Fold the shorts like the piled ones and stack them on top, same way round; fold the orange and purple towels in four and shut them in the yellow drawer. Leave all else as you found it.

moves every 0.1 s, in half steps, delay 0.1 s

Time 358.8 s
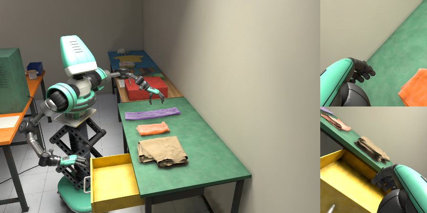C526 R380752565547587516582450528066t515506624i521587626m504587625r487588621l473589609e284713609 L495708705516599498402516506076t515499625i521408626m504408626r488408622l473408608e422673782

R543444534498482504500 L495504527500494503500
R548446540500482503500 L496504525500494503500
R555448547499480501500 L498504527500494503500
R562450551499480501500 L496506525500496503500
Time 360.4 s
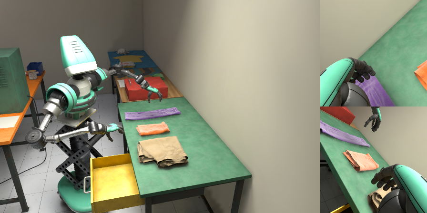C526 R432726612528592525557462573066t515506624i521587626m504587625r487588621l473589609e327705561 L492715726509600500401509491076t515499625i521408626m504408626r488408622l473408608e409669791

R564494569492482494500 L496516523500494503500
R564496569492482494500 L496516523
R563496570490482495500 L496516523501496501500
R564496569490482495500 L496518523500494503500
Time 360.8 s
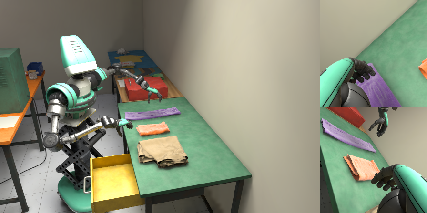C526 R447725629527594522544467584066t515506624i521587626m504587625r487588621l473589609e349712566 L491719732507600501401507487076t515499625i521408626m504408626r488408622l473408608e406667793

R564496566490482495500 L496520523
R563496564490482495500 L496520523500496503500
R563496561490482495500 L496518523500496503500
R563498559492482494500 L498518521499496501500
